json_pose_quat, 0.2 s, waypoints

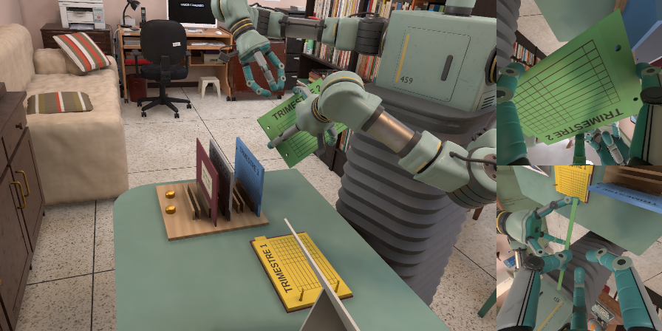R 429 -224 325, -16 63 -76, -62 -67 -42, 25, tips 0 -21 147, 18 10 147, -17 11 147. L 414 -127 250, -38 -74 -56, 89 -12 -44, 142, tips 0 90 141, 79 -45 141, -78 -44 141. Base. Camera 1059 447 567, -57 -68 -46, -78 62 7
{"right": {"position": [0.429, -0.224, 0.325], "rotation": [0.295, -0.894, 0.283, 0.185], "gripper": 0.025, "thumb": [0.000, -0.021, 0.147], "index": [0.018, 0.010, 0.147], "middle": [-0.017, 0.011, 0.147]}, "left": {"position": [0.414, -0.127, 0.250], "rotation": [0.126, 0.599, 0.650, -0.451], "gripper": 0.142, "thumb": [0.000, 0.090, 0.141], "index": [0.079, -0.045, 0.141], "middle": [-0.078, -0.044, 0.141]}, "base": [0.000, 0.000, 0.000]}

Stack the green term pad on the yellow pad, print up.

{"right": {"position": [0.435, -0.228, 0.312], "rotation": [0.257, -0.873, 0.381, 0.161], "thumb": [0.000, -0.020, 0.147], "middle": [-0.018, 0.010, 0.146]}, "left": {"position": [0.434, -0.097, 0.239], "rotation": [0.109, 0.549, 0.729, -0.394], "thumb": [0.000, 0.082, 0.145], "index": [0.065, -0.039, 0.147], "middle": [-0.067, -0.038, 0.146]}}
